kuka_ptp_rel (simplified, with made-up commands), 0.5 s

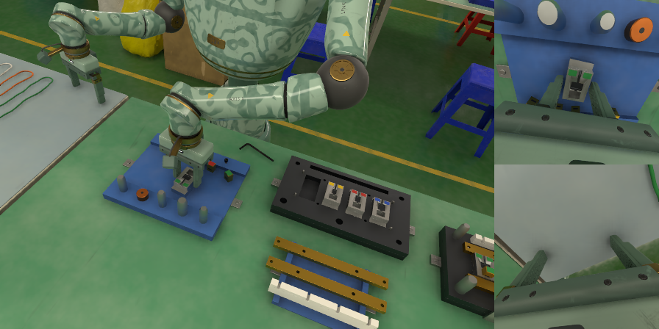R joints 5 -1 14 102 130 131 118, 359 -310 13, 0 0 -100, 0 -100 0, 110. L joints 58 32 -88 91 85 -88 98, 422 154 32, 1 0 -100, 16 -99 0, 46. Torso joints 431. Base. Camera 794 529 644, -59 -35 -73, -60 80 11

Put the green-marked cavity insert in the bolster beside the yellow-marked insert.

L: PTP_REL {A1 -0.01, A2 0.10, A3 -0.03, A4 0.21, A5 -0.04, A6 -0.05, A7 0.14}
L: GRIP(0.3)
